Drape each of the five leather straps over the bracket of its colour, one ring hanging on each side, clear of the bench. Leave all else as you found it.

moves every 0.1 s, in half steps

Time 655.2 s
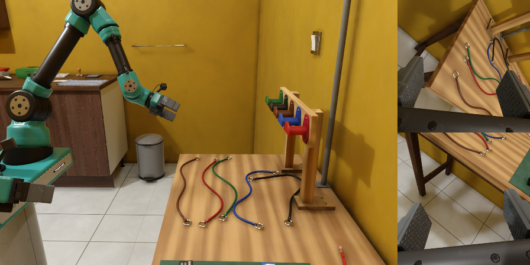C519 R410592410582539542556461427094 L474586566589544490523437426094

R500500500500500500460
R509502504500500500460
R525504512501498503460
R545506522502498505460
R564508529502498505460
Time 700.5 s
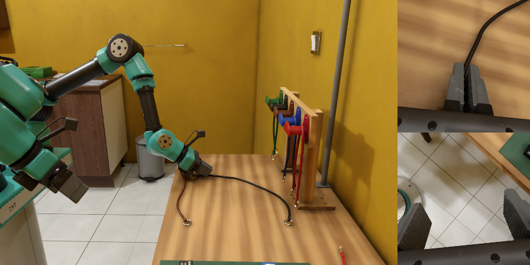C519 R430582396548582530571483432094 L507623500581558505505500400007

L491504501500500500509
hold
hold
hold
hold
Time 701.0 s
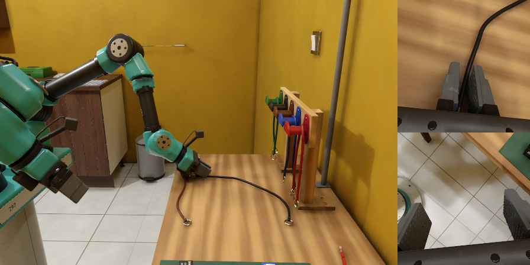C519 R430582396548582530571483432094 L506623500581558505505500400014

L502484501
L507468498500502500500
L526464493500506500500
L548470487500512500500
L566482479498520499500
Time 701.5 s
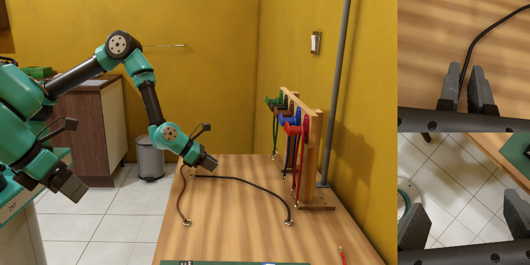C519 R430582396548582530571483432094 L514616498582558499499500400014

L581494469498524499518
L586498461499528497500
L583498453499530497500
L574498454499528497500
L559498459499524497500
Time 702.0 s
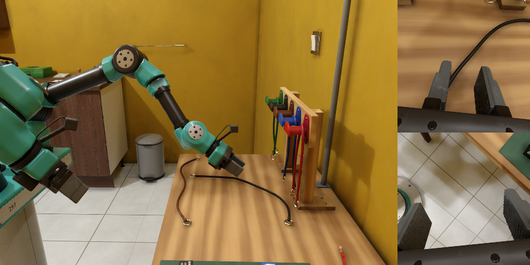C519 R430582396548582530571483432094 L536615487580556478474500404032

L545498468501518498500
L528498479500512500500
L515500489498508499500
hold
L500500500
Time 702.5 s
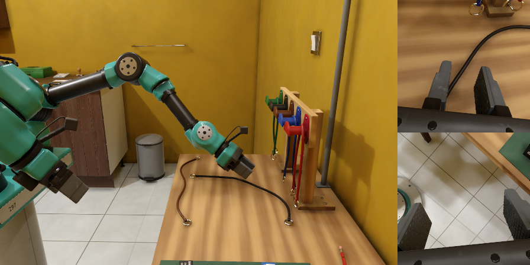C519 R430582396548582530571483432094 L541615483578556472466500406032

hold
L503500499
L513506494
L523516490
L528528489
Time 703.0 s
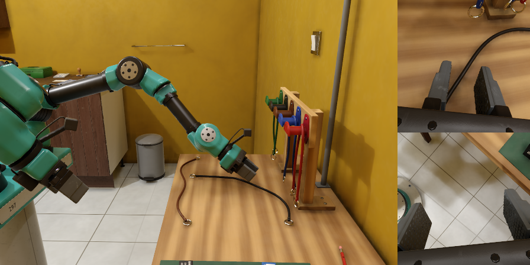C519 R430582396548582530571483432094 L544617481578556472466500406032

L524532492
L515534495
L505526498
L502514501
hold
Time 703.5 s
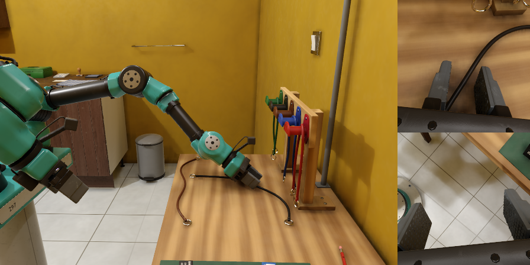C519 R430582396548582530571483432094 L547623481578556472466500406032

hold
L500504500500500500468
hold
hold
hold
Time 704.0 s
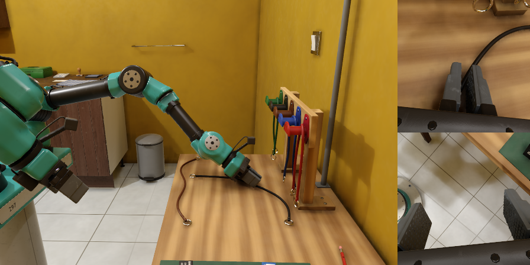C519 R430582396548582530571483432094 L547623481578556472466500406007

hold
hold
L501502498
L501494498496496500500
L501480498490490498500
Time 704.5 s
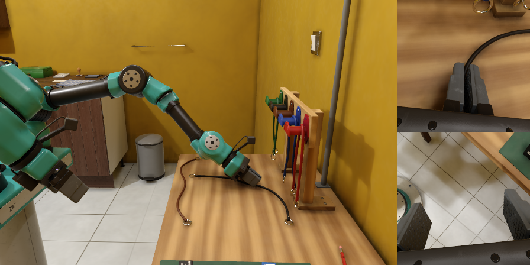C519 R430582396548582530571483432094 L547622481579555472468498405005

L502462501487486495500
L501450503483482493500
L499440502480476492500
L498438499477474493500
L499436502475474492500
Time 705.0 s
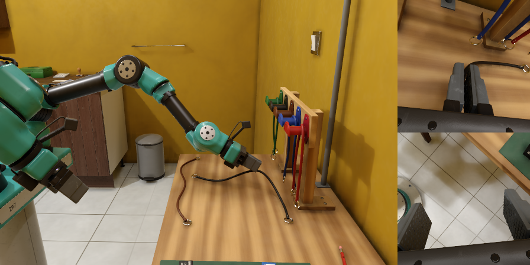C519 R430582396548582530571483432094 L547607481587545480487481403005

L500438504478474491500
L499436502478474491500
L499438502477474493500
L499442504479476494500
L497450501481480493500
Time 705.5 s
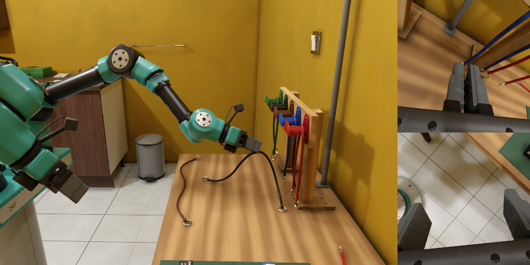C519 R430582396548582530571483432094 L547591482593536492507461408005

L499454502483482493500
L499458502485484494500
L499464502487484495500
L499468502487486495500
L500470500489488496500
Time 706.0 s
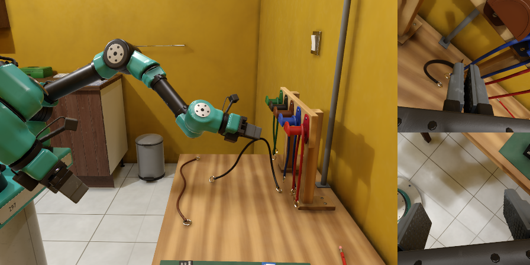C519 R430582396548582530571483432094 L546580483595530501518447417005

L500472500491488496500
L499476502490490498500
L499478502490492498500
L499480502493492497500
L498482499494492498500
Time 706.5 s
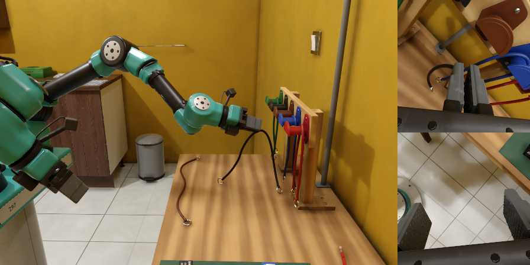C519 R430582396548582530571483432094 L546574483596528507523440423005

L498482499494492498500
L500484500494492498500
L499484502494494498500
L499486502494494498500
L499486502494494498500
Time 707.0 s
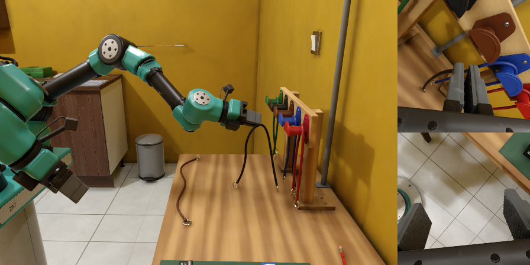C519 R430582396548582530571483432094 L546569483596527511527436428005

L500488500494494498500
L499486502494494498500
L500488500496496499500
L500488500496496499500
L499486502494494498500
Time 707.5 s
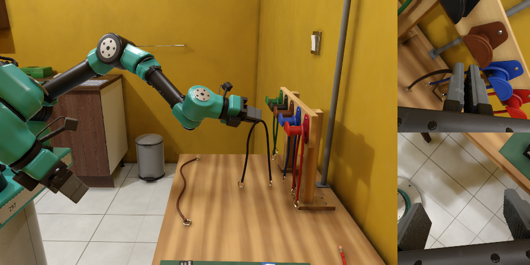C519 R430582396548582530571483432094 L546566483595526515529432433005

L498480506493492497500
L499472514491490496500
L497460535488488497500
L496452559486486497500
L497454574489488496500
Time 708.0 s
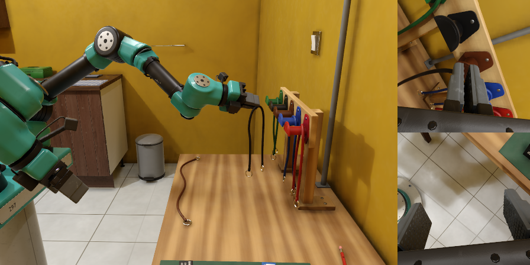C519 R430582396548582530571483432094 L545556493594525522533424444005

L497464578493490497500
L496466576493492497500
L496468569494494500500
L497476552496494500500
L499486536496496499500
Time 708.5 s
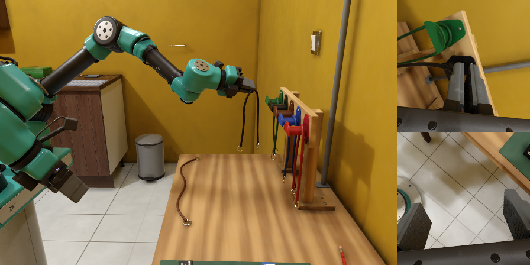C519 R430582396548582530571483432094 L544548511593525527535421451005

L500492517
hold
hold
L500500500
hold
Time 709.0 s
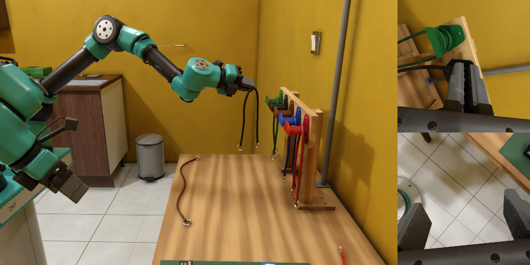C519 R430582396548582530571483432094 L544547512593524527535420451005

hold
L500500500
hold
hold
L516502498
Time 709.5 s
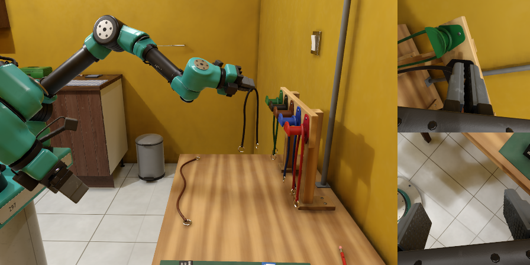C519 R430582396548582530571483432094 L544547512593524527535420451005

L531502497
L541506495
L544504492
L544506487
L539502483
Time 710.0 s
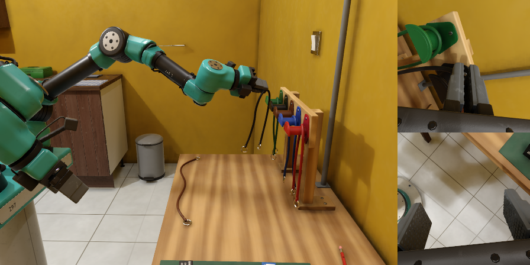C519 R430582396548582530571483432094 L556548510593525527535420451005

L536502480
L534502479
L534502479
L531504482
L524510492
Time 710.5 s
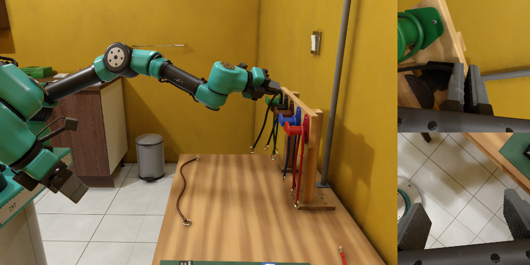C519 R430582396548582530571483432094 L565550505593525527535420451005

L518518503
L509520510
L502520511500500500510
L501510509500500500509
hold
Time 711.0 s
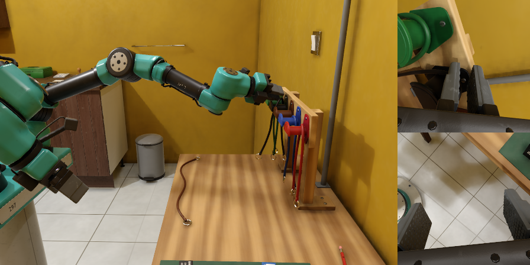C519 R430582395548582530571483432094 L566553507593524527535420451014

hold
hold
hold
hold
hold
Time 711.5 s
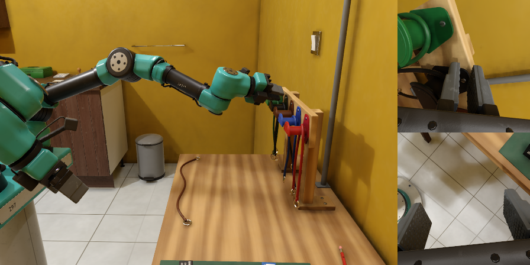C519 R430582396548582530571483432094 L566553507593525527535420451014

hold
hold
hold
hold
hold
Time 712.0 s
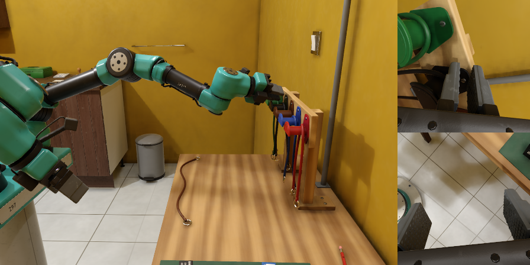C519 R430582396548582530571483432094 L566553507593525527535420451014

hold
hold
hold
hold
hold
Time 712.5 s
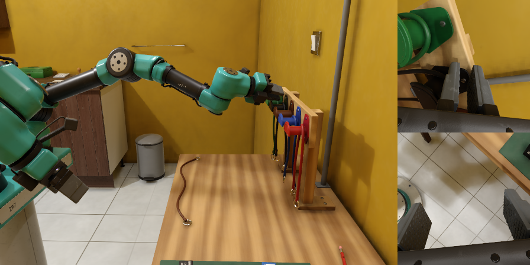C519 R430582396548582530571483432094 L566553507593525527535420451014

hold
hold
hold
hold
hold
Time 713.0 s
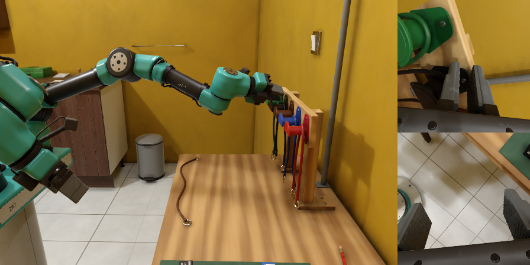C519 R430582396548582530571483432094 L566553507593525527535420451014

hold
hold
hold
hold
R509504514503498499460 L500496500506500502500
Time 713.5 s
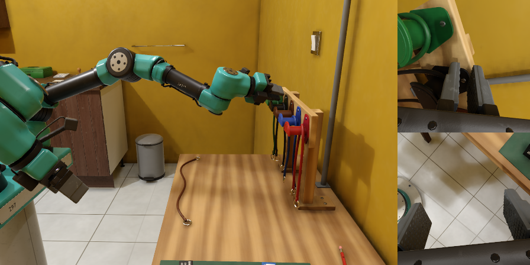C519 R430582396548582530571483432094 L566553507593525527535420451014

R519508533504494500460 L498492499512502503500
R532514551506492500460 L498486499517504505500
R542518568507490498460 L498480499519506505500
R550522580509486499460 L497480497519506505500
R554522588511484500466 L498480499521506506500
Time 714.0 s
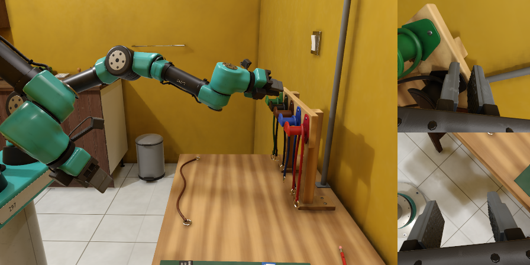C519 R442587413545580540578487439053 L566549507593525527537432437014

R555522590513486499500 L499482497521506506500
R553522590513486499500 L494480498521506506500
R554522588511486498500 L479484498518506509500
R555524590511484498500 L461488500515508512500
R555524590513484499500 L439494502509510516500
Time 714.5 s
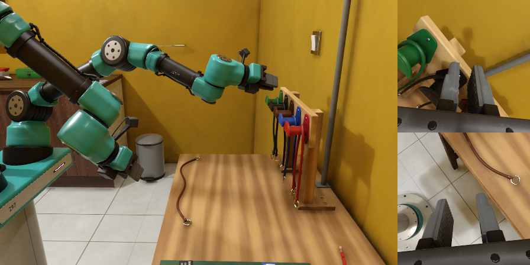C519 R457593438539574555586493449032 L560545506592528525537447424014

R556524588513486501500 L424502502503510519500
R555526590511486498500 L412502506502508518500
R552528587511486498500 L409508512502506518500
R553530585513486499500 L409510524500506517500
R554534586513484499500 L407516539500504517540
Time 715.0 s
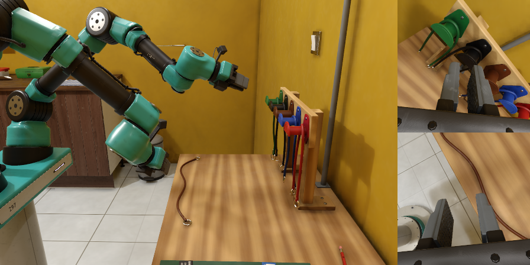C519 R472601463531567568592497461032 L535547510589542520539454420014

R551536584511486498500 L409522550500500517540
R551538584511486500500 L412526560500498517540
R546534574511486500500 L417528569498496516540
R539530560509490499500 L424530573497492514540
R528522543507494498500 L425532576497490514540
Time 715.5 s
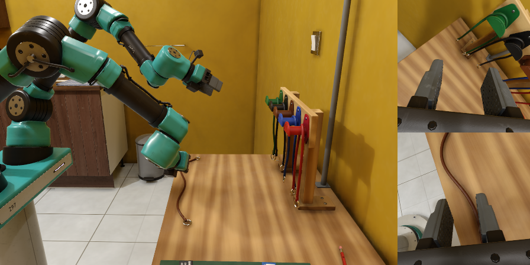C519 R484610483522560577596500473032 L512554528581554522548459422055

R519516529505496498500 L427532577497492514540
R509508514503498499500 L426530579497490512534
L426532579497488512500
L427532577497488512500
L428532579496488511500
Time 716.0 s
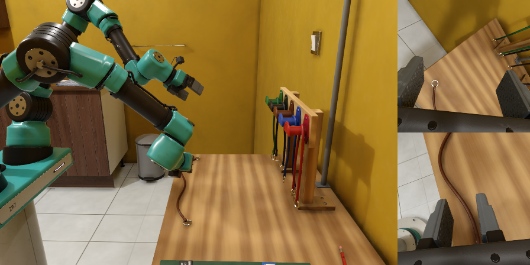C519 R486612486521559578597500474032 L492563549573563528559463428094

L429530577496486511500
L426530580496484511500
L425530576497484512500
L424530578496484509500
L428530575496484509500
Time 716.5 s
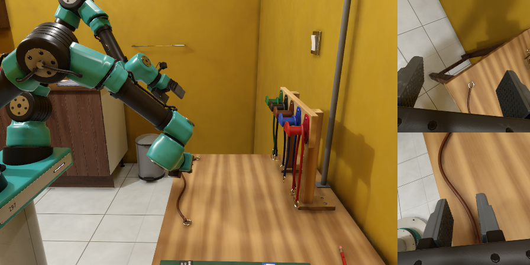C519 R486612486521559578597500474032 L471571570562570534572466439094

L427530577496482509500
L424530578496480509500
L427530577496480509500
L434528569497480507500
L446522556498482506500
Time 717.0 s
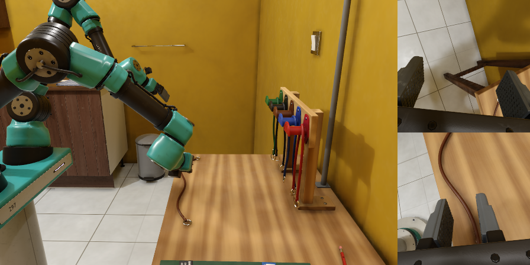C519 R486612486521559578597500474032 L452579590550576542584470454094

L458516542498486506500
L474510528499492504500
L486506514501496503500
hold
hold
